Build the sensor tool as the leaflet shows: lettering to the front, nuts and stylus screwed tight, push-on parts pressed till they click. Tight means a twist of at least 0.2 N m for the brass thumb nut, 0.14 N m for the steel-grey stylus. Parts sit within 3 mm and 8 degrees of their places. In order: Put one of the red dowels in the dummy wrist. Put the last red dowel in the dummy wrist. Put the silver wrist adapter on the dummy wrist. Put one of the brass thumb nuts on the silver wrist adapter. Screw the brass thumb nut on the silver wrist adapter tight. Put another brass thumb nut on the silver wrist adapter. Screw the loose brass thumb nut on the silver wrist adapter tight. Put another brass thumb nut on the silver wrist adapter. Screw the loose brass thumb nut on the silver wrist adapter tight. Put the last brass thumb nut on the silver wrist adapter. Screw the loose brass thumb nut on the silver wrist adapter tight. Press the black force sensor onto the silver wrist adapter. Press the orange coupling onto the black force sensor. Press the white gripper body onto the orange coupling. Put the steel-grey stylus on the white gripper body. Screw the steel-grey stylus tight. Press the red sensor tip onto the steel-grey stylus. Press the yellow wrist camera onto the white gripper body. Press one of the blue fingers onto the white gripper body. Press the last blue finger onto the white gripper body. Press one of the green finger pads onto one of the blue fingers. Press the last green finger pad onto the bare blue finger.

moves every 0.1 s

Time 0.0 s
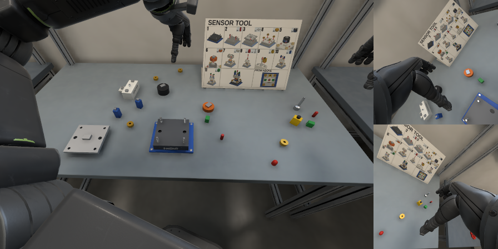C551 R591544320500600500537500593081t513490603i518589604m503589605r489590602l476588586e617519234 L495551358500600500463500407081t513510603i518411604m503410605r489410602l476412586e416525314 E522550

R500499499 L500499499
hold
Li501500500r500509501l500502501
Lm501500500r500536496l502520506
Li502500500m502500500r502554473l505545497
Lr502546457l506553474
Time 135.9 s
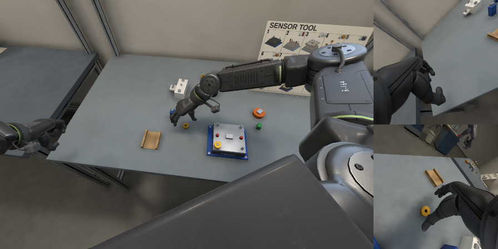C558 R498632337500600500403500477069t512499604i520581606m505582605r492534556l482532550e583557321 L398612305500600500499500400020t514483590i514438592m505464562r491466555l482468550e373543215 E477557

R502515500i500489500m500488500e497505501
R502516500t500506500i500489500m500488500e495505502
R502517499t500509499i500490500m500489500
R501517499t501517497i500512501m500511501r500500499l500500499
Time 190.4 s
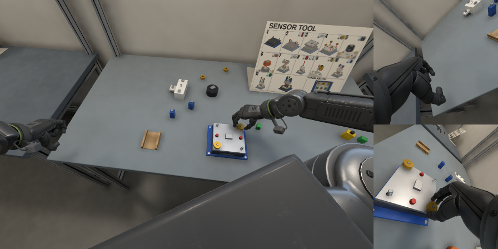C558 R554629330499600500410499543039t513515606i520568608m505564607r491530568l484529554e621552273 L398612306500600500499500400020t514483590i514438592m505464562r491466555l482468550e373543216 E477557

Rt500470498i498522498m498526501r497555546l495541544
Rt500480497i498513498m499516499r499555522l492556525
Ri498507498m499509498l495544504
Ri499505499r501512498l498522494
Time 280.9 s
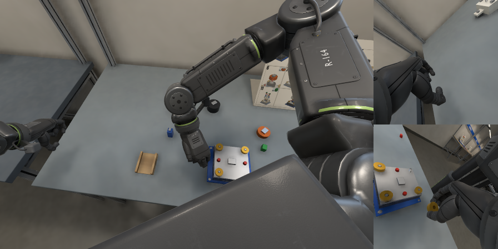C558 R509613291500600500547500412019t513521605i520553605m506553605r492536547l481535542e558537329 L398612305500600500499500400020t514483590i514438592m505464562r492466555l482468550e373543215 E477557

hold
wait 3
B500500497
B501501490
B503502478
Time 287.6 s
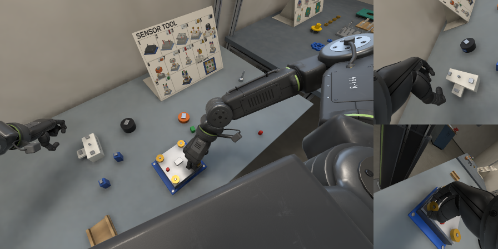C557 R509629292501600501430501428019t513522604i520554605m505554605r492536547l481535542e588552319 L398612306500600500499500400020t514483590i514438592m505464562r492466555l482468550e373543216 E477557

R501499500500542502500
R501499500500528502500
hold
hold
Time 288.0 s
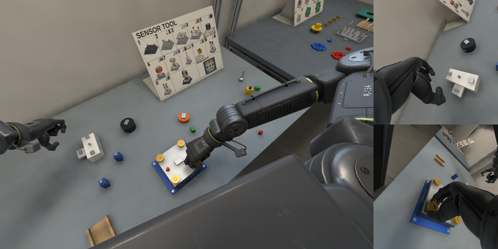C557 R509628292500600500410500457019t513522604i520554605m505554605r492536547l481535542e596554313 L398612306500600500499500400020t514483590i514438592m505464562r491466555l482468550e373543216 E477557

R501499500
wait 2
R501498500t500510498i499495499m500493497
Rt499500500i500499500m500499500
R501498500500499500500t500499500i500501500m500501500
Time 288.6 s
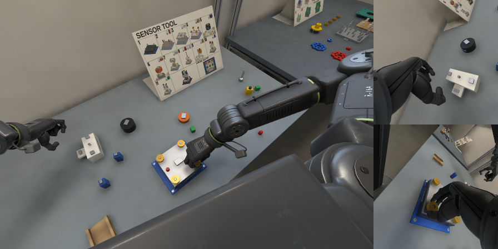C557 R509628292499600500408499460021t513522605i520555606m505555605r492536547l482535542e596554313 L398612306500600500499500400020t514483590i514438592m505464562r491466555l482468550e373543216 E477557

R501498500500496500500t500498500i500501500m500501500
R501499500500484499500i500502499m500502499e493501506
R501499499500469499500t500497500i500502500m500502500
R501499499500453499500t500496499i499506499m500506499r500500501l500499503
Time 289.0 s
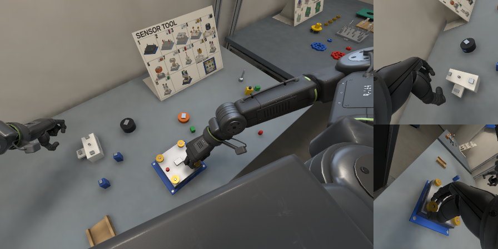C558 R509628293500600501414500449026t513520605i521558606m505558605r492536547l482535542e594554314 L398612306500600500499500400020t514483590i514438592m505464562r492466555l482468550e373543216 E477557

R500499499500441500500t500497500i499506500m500507500r500498505l500499502
R499499499500434500500i499504500r500499504l501498505
R499498499499431500500i500501500m500501500l500499502e443501530
R499498498499430500500r500498503l501498503e438499528
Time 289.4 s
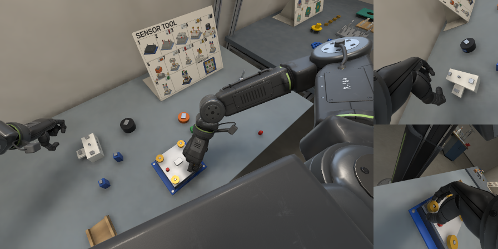C558 R509628293500600501464501407034t513517605i520563605m505564605r492535551l482533547e581554323 L398612306500600500499500400020t514483590i514438592m505464562r492466555l482468550e373543215 E477557

R500498498499429500500r500498503l501499502e432495525
R500499499500429500500l501499502e428485522
R500500499501429499500e420475518
R500499500501430499500r500501501l500500501e411459510
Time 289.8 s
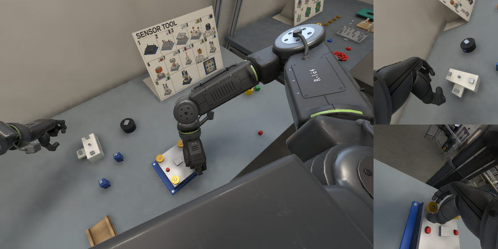C558 R509628292498600500538500408034t513517605i520562605m505563605r492533554l483532549e561551330 L398612305500600500499500400020t514483590i514438592m505464562r492466555l482468550e373543215 E477557

R500499500501430499500e408453501
R501499501501430499500e412454492
R502499501501431499500r500500501l500500501e422465485
R502499501501439499500e435471482
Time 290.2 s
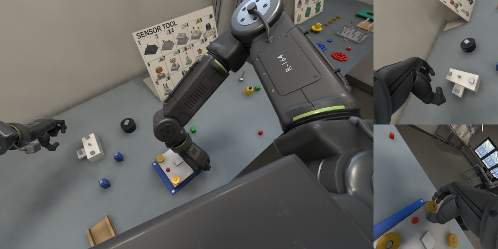C558 R509628292499600500591501459034t513517605i520562605m505563605r492534555l482532549e534537329 L398612305500600500499500400020t514483590i514438592m505464562r491466555l482468550e373543215 E477557

R502500500501450499500
R502499500501468499500
hold
R502500500501493500500
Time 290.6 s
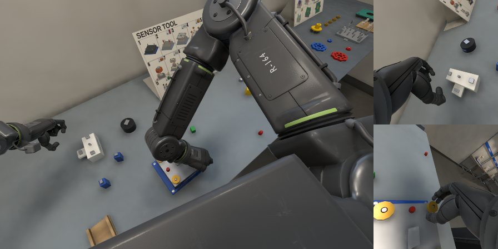C558 R509628292500600500600500500034t513517605i520562605m505563605r492533556l482532550e522533326 L398612306500600500499500400020t514483590i514438592m505464562r492466555l482468550e373543216 E477557

hold
hold
hold
R501499499500502500500t500503500i500497500m500497500
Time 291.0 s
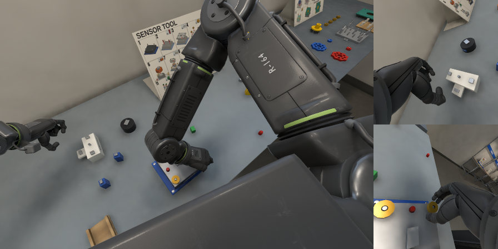C558 R509628292500600500600500504034t513517605i520562605m505563605r492533556l482532550e521533325 L398612306500600500499500400020t514483590i514438592m505464562r492466555l482468550e373543215 E477557

R501500500500504500500t500505500i500495500m500495500
hold
R501500500500503500500t500505500i500495500m500495500
Rt500504500i500495500m500495500
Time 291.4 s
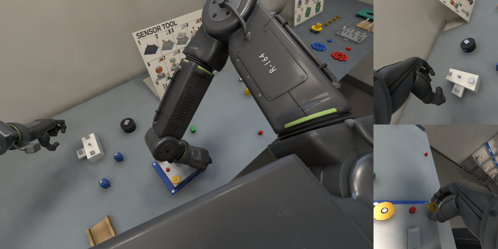C558 R509628292500600500600500500023t513521605i520557605m505558605r492533556l482532550e522533325 L398612306500600500499500400020t514483590i514438592m505464562r492466555l482468550e373543215 E477557

R501500499500504500500t500502500i500495500m501500500
R501500499500518501500i500499500m500499500e512502504
R501500500500535501500t500509497i499496498m500496498r500500499l500501499
R501500500500552501500t501517495i499493498m499491497r500500497l500500498e538505511
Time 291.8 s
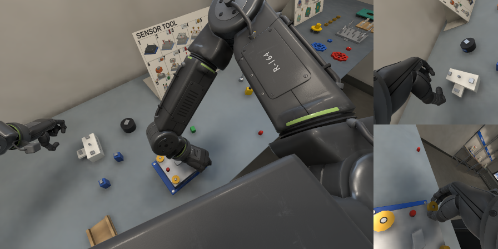C558 R509628292500600501598501479021t512523604i520556605m505557605r492533555l482533549e525533327 L398612306500600500499500400020t514483590i514438592m505464562r491466555l482468550e373543216 E477557

R501500500500563501500t502515496l501500498
R501499499499569500500t502514496i499492498l501500498e564516512
R501499499499571501500t503516495i498491497m500491497r500500498l501501498e579529509
R501500499499571501500t502518494i498490497m500491496r500500498l500500498e589538503
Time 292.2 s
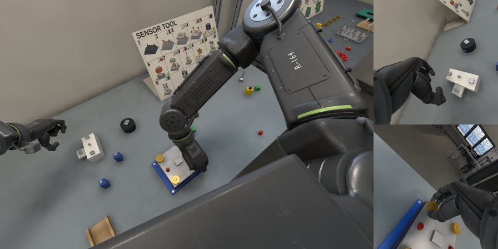C558 R509628292500600501566501425020t513524604i521556605m505556605r492533553l483533547e543537330 L398612305500600500499500400020t514483590i514438592m505464562r492466555l482468550e373543215 E477557

R501500499499571501500t502519493m500491496r500500498l500500498e591539494 Le500499502
R501500499499571500500r500500498l500500498
R501499499499572500500r500500498e579524478
R501499499500571500500
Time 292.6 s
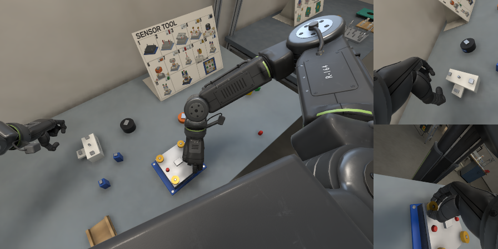C558 R509628292500600501485501401019t514524604i520555605m505555605r492533550l482533545e569548328 L398612305500600500499500400020t514483590i514438592m505464562r492466555l482468550e373543215 E477557

R501499499500570501500t501519494m500492497r499501498l500501499e569517468
R501499499500565501500
R500499499499558502500e550516468
R500499499499550502500
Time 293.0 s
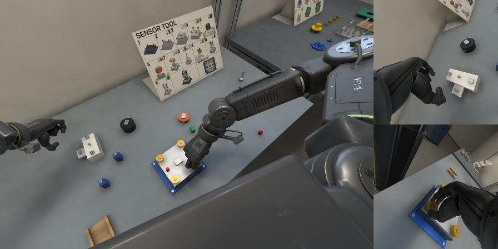C558 R509628293500600501425501434019t513524604i520555605m505556605r491534548l482534544e589552319 L398612306500600500499500400020t514483590i514438592m505464562r492466555l482468550e373543216 E477557

R500499500499542501500r500501499l500501499
R499499499499528501500
R499499499500516501500
hold
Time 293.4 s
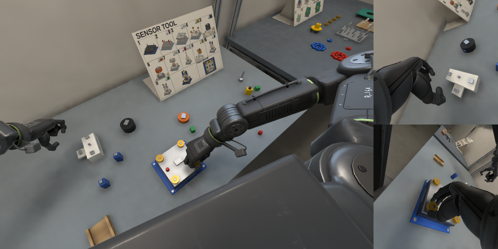C558 R509628292499600500408500460019t513524604i520555605m505556605r492535548l482535543e596555313 L398612306500600500499500400020t514483590i514438592m505464562r491466555l482468550e373543216 E477557

hold
R500499500500500500500
hold
hold
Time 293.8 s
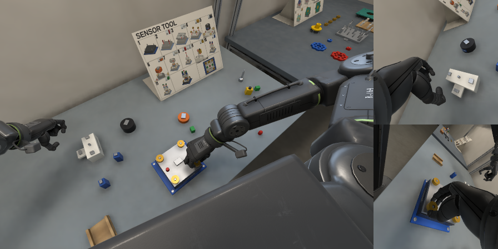C558 R509628293499600500408499461019t513524604i520555605m505556605r492535548l482535543e597555312 L398612306500600500499500400020t514483590i514438592m505464562r492466555l482468550e373543216 E477557

hold
Rt501515496i498492498m500494498r500501499
Rt500505499i499497499m500498499r500501500
R500500499500499500500t500499500i500501500m500501500r500499500
R500500499500496500500t500499500i500501500m500501500r500499500
R500500499500483499500t500498500i500502500m500502500
R500500500501468499500t500498500i500502500m500502500
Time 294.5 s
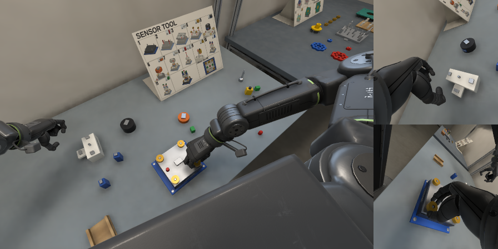C558 R509628293499600500409499459023t513522605i521557606m505557605r492535547l482535543e596555313 L398612306500600500499500400020t514483590i514438592m505464562r492466555l482468550e373543216 E477557

R500500500501453499500t500495500i500505500m500505500r500500501l500500501
R500499499500442500500m500505500r500500503l500500502
R500499499499435500500t499496500m500503500r500499503l500499503
R500498498499432500500r500499505l501498505
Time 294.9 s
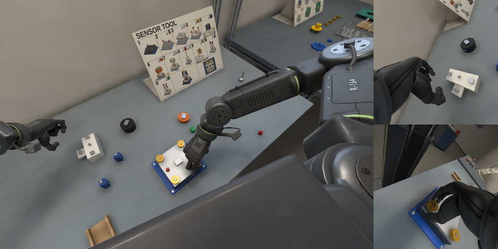C558 R509628293500600501446501416033t513517605i520562606m505562605r492534550l482535545e586553320 L398612306500600500499500400020t514483590i514438592m505464562r492466555l482468550e373543216 E477557

R500498498499431500500e440500527
R499498498499431499500r500500503l500500502
R499499499500430499500r500500503l500500501e430490522
R499499499500430499500r500500502l500500501e422476518 Le500499501
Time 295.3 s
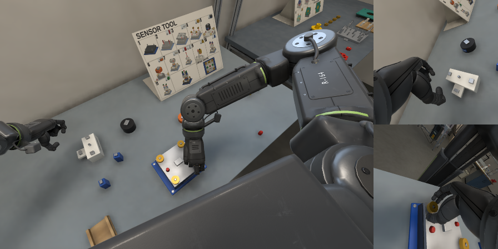C558 R509628292499600500518500402034t512516605i520562606m505562605r492534554l482533548e567553328 L398612306500600500499500400020t514483590i514438592m505464562r492466555l482468550e373543215 E477557

R500499500501430499500e417463512
R501499500501431499500l500500501e413457503
R501499500501431499500e411452493
R502499500501433499500e421461487
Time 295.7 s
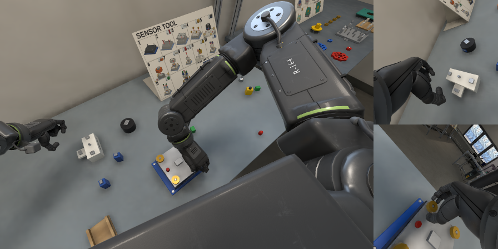C558 R508628292498600500580501440034t512516605i520562606m505562605r492533555l482533550e541541331 L398612305500600500499500400020t514483590i514438592m505464562r492466555l482468550e373543215 E477557

R502499501501440498500
R502499501501451499500
R502499500501468499500
hold
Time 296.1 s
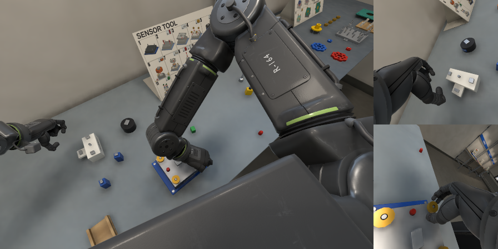C558 R509628293499600500600501494034t512516605i520562606m505562605r492533555l482533550e526535327 L398612306500600500499500400020t514483590i514438592m505464562r491466555l482468550e374543216 E477557

hold
R501500500500498500500
hold
hold
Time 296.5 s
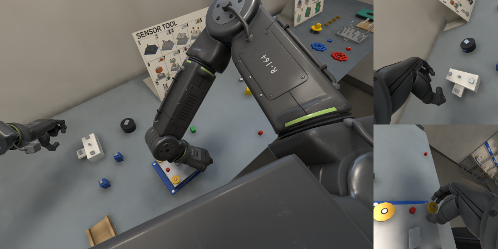C558 R509628292500600500600500500034t512516605i520562606m505562605r492533555l482533550e524535327 L398612306500600500499500400020t514483590i514438592m505464562r492466555l482468550e373543216 E477557

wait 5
R502500499
hold
hold
hold
R501500500500501500500t500503500i499496500m500497500
R501500500500503500500t500505500i499494500m500495500
Rt500505500
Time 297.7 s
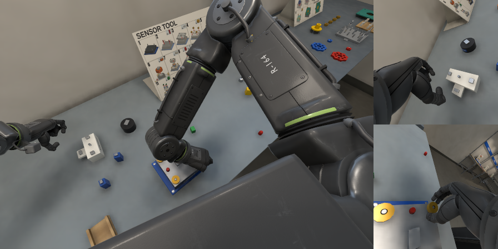C558 R509628292500600500600500499029t513518605i520559606m505560605r492533555l482533550e524535327 L398612306500600500499500400020t514483590i514438592m505464562r491466555l482468550e373543216 E477557

Rt500505500i500494500m500495500
R501500499501502500500t500505500i500494500m500495500
R501500499501504500500t500502500i500494500m500498500
R501500499500518501500t500505499i500497499m500498499
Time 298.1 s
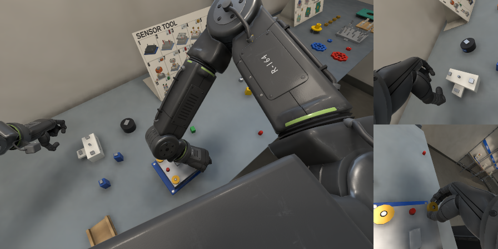C558 R509628292500600501600500496022t513521605i520555606m505557606r492533555l482533550e525535327 L398612306500600500499500400020t514483590i514438592m505464562r492466555l482468550e373543216 E477557

R501500500500535501500t501513496i499494497m500495497r500501498l500500499e525502507
R501500500500551501500t502520493i498490496m499491496r500500497l501500498
R502500500500562500500t502514496i498492498m500493498
R501499499499567501500t503514496i498492498m500493498r500500498l501500498
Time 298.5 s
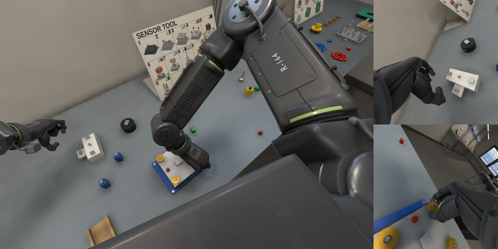C558 R509628292500600501592501460019t512523604i520554605m505556605r492534553l482533548e534537329 L398612306500600500499500400020t514483590i514438592m505464562r492466555l482468550e373543216 E477557

R501499499499570501500t503515495i498490497m500492497r500500498l500500498e575522506
R501499499499570501500t503518494i498489496m500491496r500500498e583530500
R501500500499571501500r500500498l500500498e586533493
R501500500499571500500t502519494r500500498e583528485
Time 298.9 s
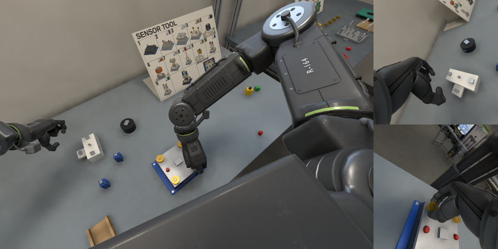C558 R509629292499600501531501405019t513523604i520555605m505556605r492534551l482533546e558544330 L398612305500600500499500400020t514483590i514438592m505464562r492466555l482468550e373543215 E477557

R501499500500571500500r500500498l500501498
R501499500500570500500e572516473
R501499500500569501500
R501499500499563502500r500501499l500501499e560515467
